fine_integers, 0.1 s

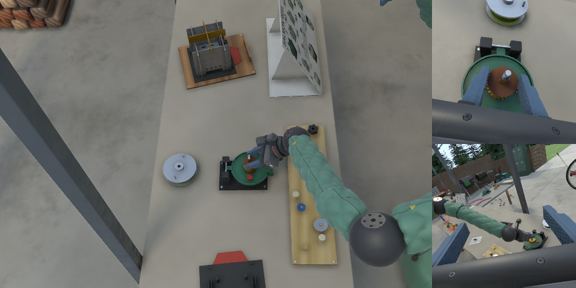R 688 -110 561, 44 89 -7, 89 -45 -12, 110. L 924 267 112, 71 15 -68, 20 -98 0, 43. Camera 589 1027 1484, 29 -47 -83, -92 -37 -10
68754,-10953,56058,-16324,-8878,-14119,11000,92448,26730,11156,-27915,-2831,-12114,4278

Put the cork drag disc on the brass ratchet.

68804,-10958,56034,-16313,-8878,-14129,11000,92483,26710,8775,-27918,-2829,-12130,3970
